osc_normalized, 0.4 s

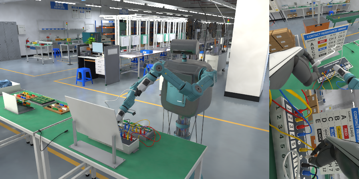R 658 -144 117, 41 -39 -82, 77 63 9, 0, tips 15 37 124, 17 57 126, 7 45 63. L 597 61 406, -11 -58 -81, -91 -26 31, 1, tips 19 -35 106, 19 -56 107, 6 -45 62. Base. Camera 1469 1046 832, -62 -73 -28, -76 65 1

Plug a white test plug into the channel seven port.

[0.000, 0.000, 0.000, 0.000, 0.000, 0.000, 0.99, 0.000, 0.000, 0.000, 0.000, 0.000, 0.000, 0.000, 0.000, 0.000, 0.000, 0.000, 0.000, 0.000, 0.000, 0.000, 1.00, 0.000, 0.000, 0.000, 0.000, 0.000, 0.000, 0.000, 0.000, 0.000, 0.000, 0.000, 0.000]
